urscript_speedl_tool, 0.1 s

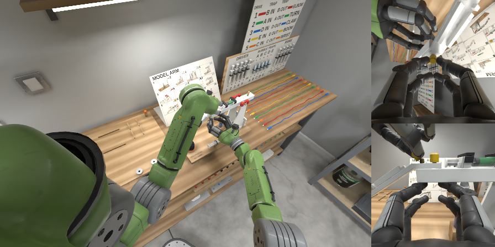R 133 583 543, -53 -8 85, 85 -1 53, 20, tips 18 -18 147, 18 18 147, -18 18 147, -18 -18 146. L 114 491 534, 35 68 65, -88 0 48, 11, tips 18 13 147, 18 -14 147, -18 -7 145, -18 9 144. Base. Head 29 49. Camera 759, 0 75 66, 100 0 0

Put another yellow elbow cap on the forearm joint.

speedl(in_tool([0.000, 0.000, 0.000, 0.00, 0.00, 0.00]), a=5) # right
rq_move(215) # right
set_thumb([0.000, 0.000, 0.000]) # right
set_index([0.000, 0.000, 0.000]) # right
set_middle([0.000, 0.000, 0.000]) # right
set_ring([0.000, 0.000, 0.000]) # right
speedl(in_tool([-0.004, -0.003, 0.022, 0.00, 0.00, 0.00]), a=5) # left
rq_move(255) # left
set_thumb([0.000, 0.000, 0.000]) # left
set_index([0.000, 0.000, 0.000]) # left
set_middle([0.000, 0.000, 0.000]) # left
set_ring([0.000, 0.000, 0.000]) # left
set_base([0.000, 0.000, 0.00])
set_head([0.00, 0.00])
